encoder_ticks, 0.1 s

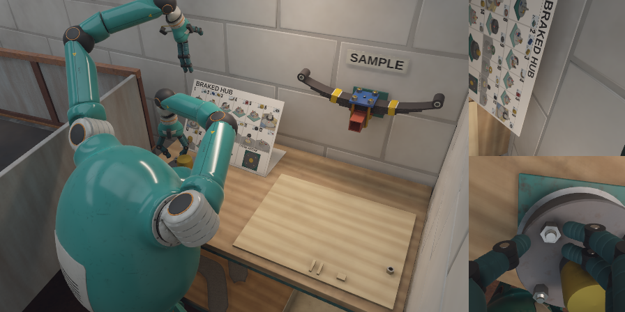R joints 114 -7 -77 64 -79 85 -44, 299 250 134, 0 0 -100, 74 -68 0, 29, tips 0 -24 145, 12 23 146, -12 22 146. L joints 149 81 -118 88 -72 80 57, 518 356 438, 48 10 -87, 76 44 47, 126, tips 0 86 138, 12 -85 140, -12 -86 139. Torso joints 485. Base. Camera -316 -777 1010, 53 60 -61, 73 -68 -4
3351,1970,1168,2779,1148,3012,1547,29,0,-24,145,12,23,146,-12,22,146,3747,2964,705,3054,1228,2955,2699,126,0,86,138,12,-85,140,-12,-86,139,485,0,0,2048

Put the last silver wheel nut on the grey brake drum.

3392,1992,1207,2777,1178,3054,1541,30,0,-25,145,12,23,147,-12,23,146,3747,2964,705,3054,1228,2954,2699,126,0,87,139,12,-84,140,-12,-86,140,485,0,0,2048
